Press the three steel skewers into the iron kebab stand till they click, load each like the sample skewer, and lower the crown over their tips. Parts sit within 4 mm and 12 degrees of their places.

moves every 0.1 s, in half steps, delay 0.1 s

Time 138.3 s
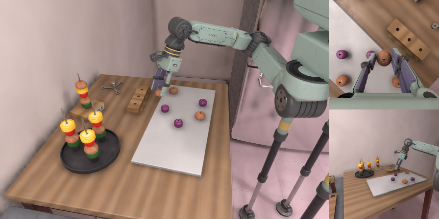C539 R492631449468593482450500587040e590601488

R424446430499500502500
R424446430
R425448428
R425448428
R426448431
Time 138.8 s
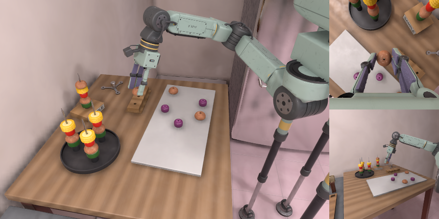C539 R473617430469593481450501587040e566589478

R422446429
R423448427
R423450427
R424454430
R431470438
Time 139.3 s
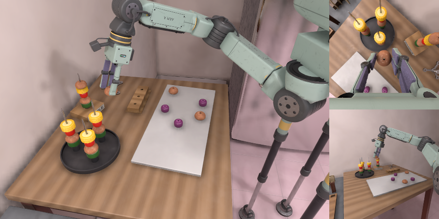C539 R455605414469593481450501587040e549581464

R444488447
R466500470
hold
hold
hold
